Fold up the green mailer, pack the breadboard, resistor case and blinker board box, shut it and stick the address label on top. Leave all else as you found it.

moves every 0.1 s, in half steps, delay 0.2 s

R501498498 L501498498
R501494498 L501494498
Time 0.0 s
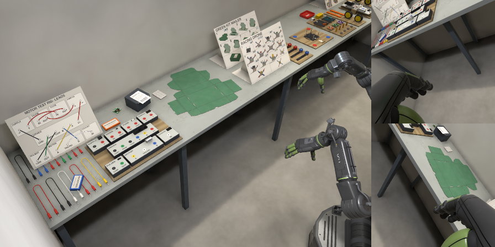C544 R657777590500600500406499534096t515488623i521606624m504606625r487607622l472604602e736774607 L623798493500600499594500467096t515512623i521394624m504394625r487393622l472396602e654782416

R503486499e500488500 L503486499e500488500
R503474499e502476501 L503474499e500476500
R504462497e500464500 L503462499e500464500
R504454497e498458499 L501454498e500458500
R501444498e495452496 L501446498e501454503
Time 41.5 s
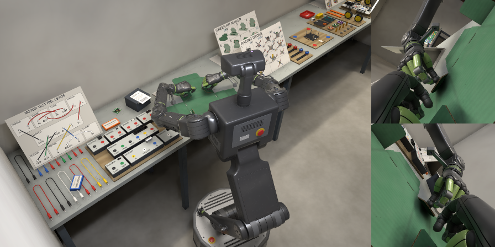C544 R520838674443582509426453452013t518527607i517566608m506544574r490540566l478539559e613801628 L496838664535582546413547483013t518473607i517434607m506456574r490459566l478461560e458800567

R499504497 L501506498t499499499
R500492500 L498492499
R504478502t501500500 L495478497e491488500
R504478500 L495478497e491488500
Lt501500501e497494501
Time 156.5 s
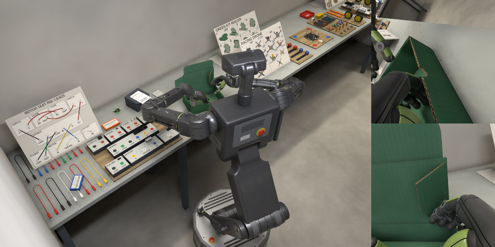C544 R533819654429570502490487599067t515504624i522584626m504589626r487590621l472591609e645797618 L510841636493597524406502465058t513489624i520418625m504416625r487414622l474416610e445784560

R483498516i500505500
R490500511i500504500
Ri500503500m501502500
R496500503501500498500i499503500
Rm501503500
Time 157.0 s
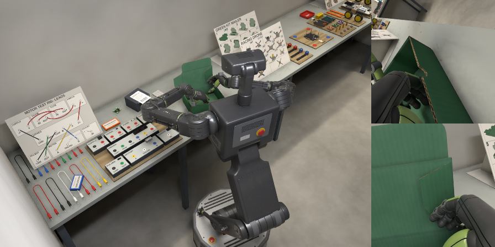C544 R527819658429570511502487599068t515504625i522588626m503588626r487590621l472591609e635801621 L510841636493597524406501465058t513489624i520417625m504416625r487414622l474416610e445784561

Ri499503499m501503499
hold
R502500496500496500500i500503499m501503499 L495520496
R521498470500486500500i500503500 L489512499
R542492440500474500500m500503500 L484498501
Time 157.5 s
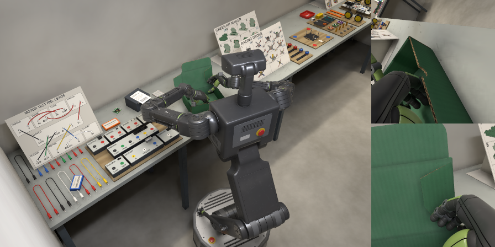C544 R527819658430570511502486599069t515504625i521589625m504588625r487590621l472591609e635802621 L510841636493597524406501465058t513489624i520417625m504416625r487414622l474416610e445784560

R548480432500468500500m500500501 L484468501
R543470438500466500500m499499501e573444477 L490432498t501502500i500501500m500499500
R533474445500466500500i500498500e560444480 L484410488500498500500t500502500i500499500l499495499
R526486450503468499500e544454481 L468408478498496499500t500503500i500498500m500498500r500499500
R514494465507470494500m500499500 L462426478496492494500t500503500i500497500m500498500r500498500l499495499
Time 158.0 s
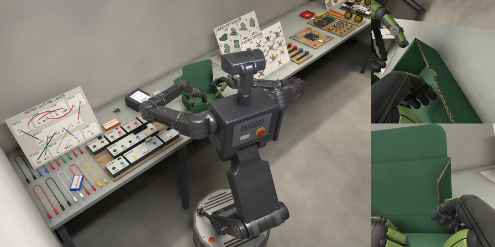C544 R536815645429570496480486597072t515504625i521592625m505591625r487590621l472591609e651793616 L508834637492597523406500465060t515490624i521416625m504415625r487414622l474416610e443780560

R504496478512472493500 L464450483494486488500m500498500
R495498491516474490500 L468474489492480483500
R493498497519476489500 L469490492491476478500t500501500m500499500
R492496498519476487500 L470498493490474475500t500501500l500499500
R493496497519476487500 L471498491489472477500
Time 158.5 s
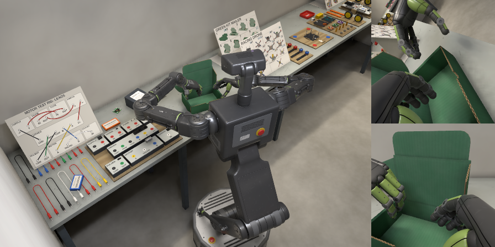C544 R539814636436575483454480587070t515504625i521590625m504590625r487590621l472591609e657785614 L499817632497598518411506455065t515493624i521413625m504413625r487412622l473410609e437774552

R493496497519474487500 L471496491489472477500e486506469
R493498497519474487500 L471496491490474475500t500501500i500499500m500499500e485500466
R493498497520476490500 L469498490491474476500e487504467
R491498496520476490500 L469500490491472478500
R492498498519476487500 L471498491489472477500
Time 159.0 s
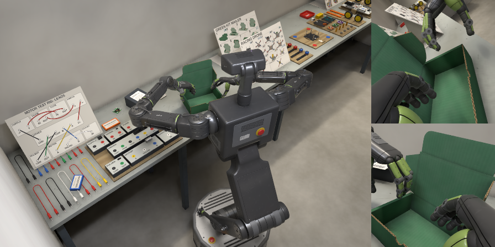C544 R538814636450585485433472569070t515504625i521590625m504589625r487590621l472591609e654780618 L492817630517598510428519433067t515494624i521413625m504412625r487412622l473410609e433776543

R493498497519476487500 L471496491489474477500r500499500
R492500498519476489500 L471498491489474477500
R491500500519474489500 L472498489491472476500
R490502502519474489500 L472500489491472476500
R490504502519474489500 L472498489489474477500t500501500i500499500l500498499
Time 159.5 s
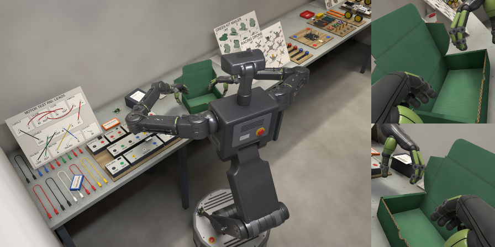C544 R536814636462592491417470546070t515504625i521590625m504589625r487590621l472591609e650777621 L485816628536593507453525416068t515494624i521412625m504412625r487411622l473410609e430778534

R490506502517474488500 L472498489489474477500
R489506504517474488500 L471498491491472478500
R489506504517474488500 L472500489489472477500
R489506504517474488500 L475500488489474477500m500499500r501499500
R489506504517472488500e473490516 L474500490491474478500
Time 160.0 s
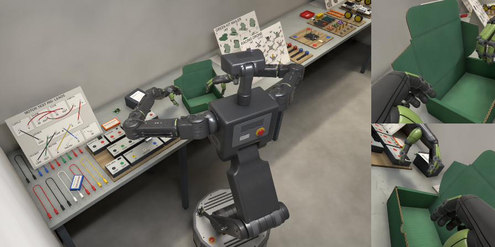C544 R533816638474597499405475519070t515504625i521590625m504589625r487590621l472591609e644775626 L477816625553584511482524405069t515495624i521411625m504412625r487411622l474412609e428779524

R491508505516472490500e473490514 L474500494491472478500
R491506505516474490500 L477500511492472481500
R492506503517474488500 L483502532496470485500
R491506505519474489500 L492508558497470492500e503486546
R491508505519474489500 L506512576499472497500
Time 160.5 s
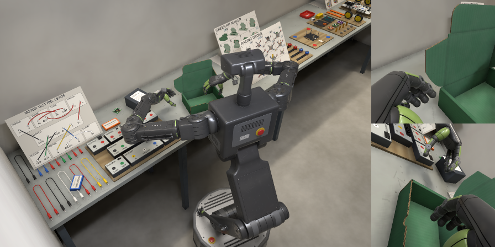C544 R531819640484598509402485491070t515504625i521590625m504589625r487590621l472591609e636773629 L470816625566572520512516402069t515495624i521411625m504411625r488410622l474412609e427778518

R492508503516476490500 L535508572500480500500
R494508504514476489500 L558506556500488500500
R495534506510484494500 L546502533
R497566507
R497578507e492532498
